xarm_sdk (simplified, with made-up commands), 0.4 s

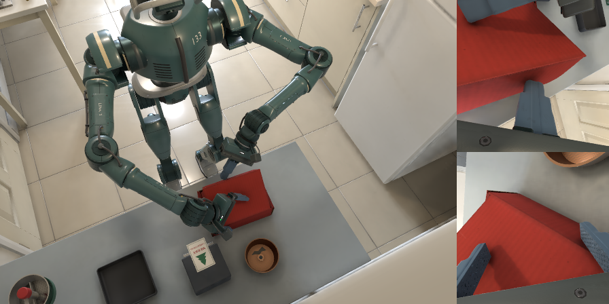R 596 -22 99, 4 64 -77, 45 -70 -56, 106. L 475 -8 142, 27 -64 -71, -48 -74 48, 0. Base. Camera 906 -219 1217, -41 21 -88, 43 90 2
right.set_servo_cartesian([596.1, -22.0, 99.1, -144.2, -18.4, 20.1])
right.set_gripper_position(816)
left.set_servo_cartesian([474.5, -8.2, 142.4, 146.1, -30.5, -14.0])
left.set_gripper_position(0)
base.move(0.0, 0.0, 0.0)

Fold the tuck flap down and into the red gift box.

right.set_servo_cartesian([594.0, -20.8, 99.0, -144.1, -18.0, 20.4])
right.set_gripper_position(814)
left.set_servo_cartesian([481.1, -8.8, 136.2, 146.2, -30.5, -13.8])
left.set_gripper_position(2)
base.move(-0.2, -0.2, 0.0)
